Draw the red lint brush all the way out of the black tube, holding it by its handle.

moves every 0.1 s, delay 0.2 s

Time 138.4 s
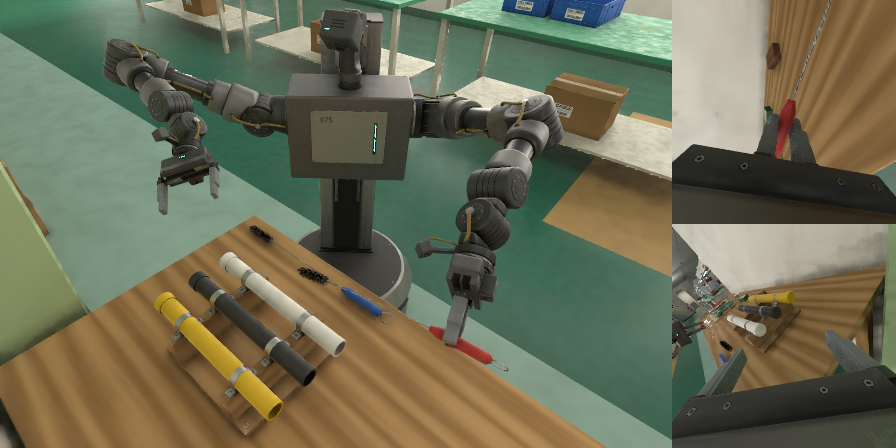C540 R420641433520529406405529488110e357602537 L544645348465543417535588531016e603606458

L501529501517499490500
L501529501517499491500
L501528501517498490500
L501527501516498490500
L500523501514499492500
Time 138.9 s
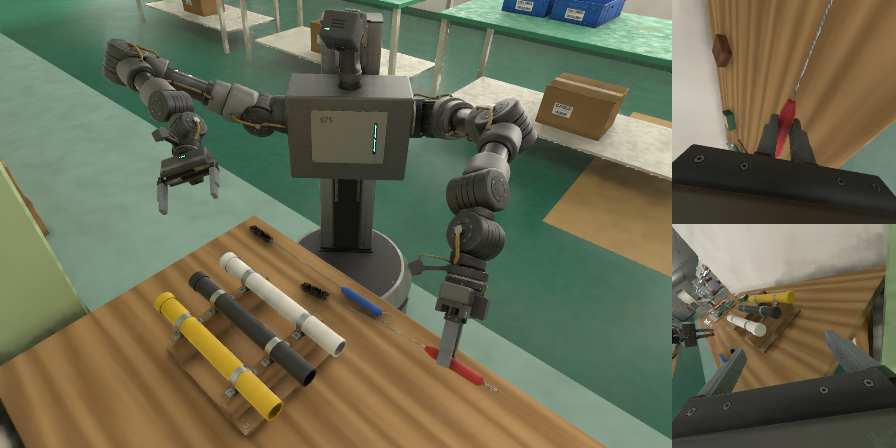C540 R420641433520529406405529488110e357602537 L544660348475571433547569555016e587606454

L500519501511499494500
L500514501507499496500
L500511501503500497500
hold
L500502500
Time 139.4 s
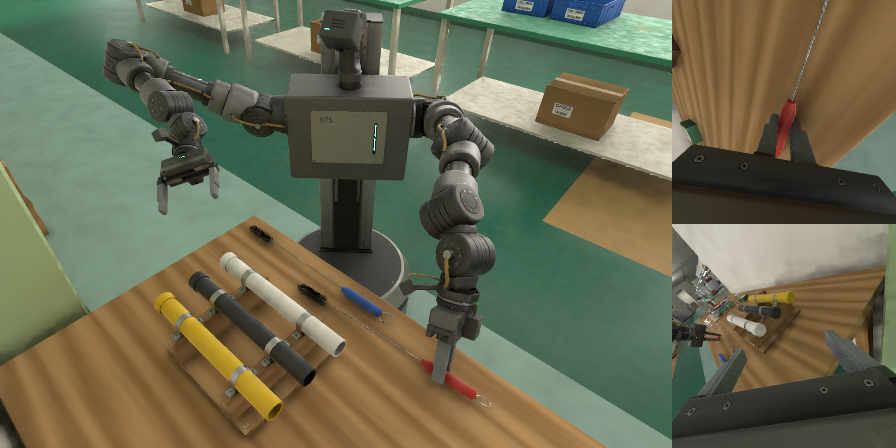C540 R419641433520529407405529488110e357602537 L544670349485584448553551568016e566615450

hold
hold
L500500500500500500510
hold
hold
hold
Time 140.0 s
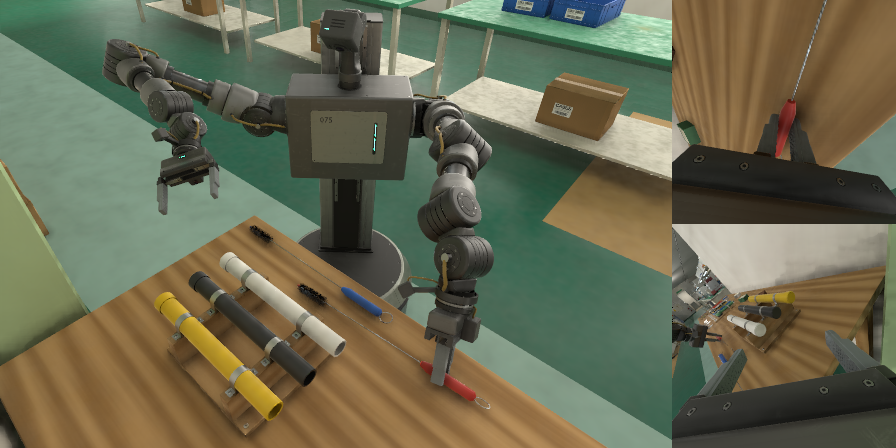C540 R420641433520529407405529488110e357603537 L544671349486585449554550568017e565616449

L501497502500500500503
L503491506
L505483509498500501512
L506475512493500502500
L507468513488500504521
